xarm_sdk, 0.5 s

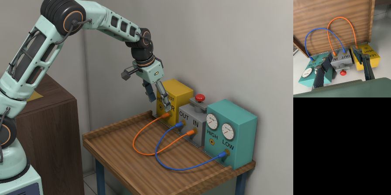R 623 43 188, 32 0 -95, 0 100 0, 80. Base. Camera -257 -1127 999, 51 72 -48, 82 -58 0
arm.set_servo_cartesian([623.0, 43.1, 187.9, -179.8, 18.7, 179.9])
arm.set_gripper_position(493)
base.move(0.0, 0.0, 0.0)

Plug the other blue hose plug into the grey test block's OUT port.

arm.set_servo_cartesian([591.0, 43.4, 209.4, -179.8, 18.2, 179.9])
base.move(-0.1, 0.0, 0.0)
